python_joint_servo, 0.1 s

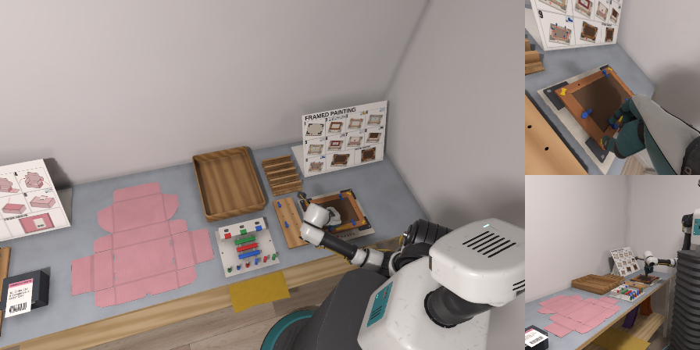R joints -9 12 106 -20 -113 114, 255 -385 76, 2 3 -100, -48 -88 -4, 14, tips 15 27 124, 15 68 126, 6 44 74, -10 40 66, -21 39 60. Torso joints 450. Base. Camera 256 311 1292, 22 -53 -82, -89 -46 6
arm.servo_j([-0.161, 0.203, 1.852, -0.355, -1.977, 1.982])
arm.gripper.move(0.014)
arm.move_thumb(0.015, 0.027, 0.124)
arm.move_index(0.015, 0.068, 0.126)
arm.move_middle(0.006, 0.044, 0.074)
arm.move_ring(-0.010, 0.040, 0.066)
arm.move_little(-0.021, 0.039, 0.060)
torso.move(0.450)
base.move(0.000, 0.000, 0.000)

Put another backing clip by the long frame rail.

arm.servo_j([0.029, 0.165, 1.634, -0.438, -1.929, 1.918])
arm.gripper.move(0.013)
arm.move_index(0.015, 0.067, 0.126)
